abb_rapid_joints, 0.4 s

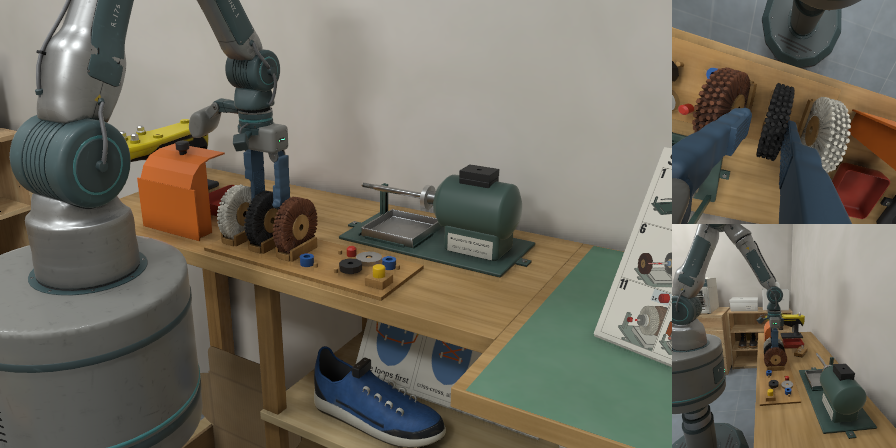R joints -6 20 129 0 31 0, 433 45 96, -1 0 -100, -10 99 0, 41. Torso joints 161. Base. Camera -480 -954 569, 70 62 -37, 65 -76 -3
MoveAbsJ [-6.2,20.3,128.8,0.5,31.1,-0.1], vmax, fine, tool0;
g_MoveTo 41.2;
Set_torso [161.2];
Set_base [0.0,0.0,0.0];

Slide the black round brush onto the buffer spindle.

MoveAbsJ [-6.5,20.3,128.6,-0.4,31.5,0.8], vmax, fine, tool0;
g_MoveTo 1.2;
Set_base [0.2,0.0,0.0];
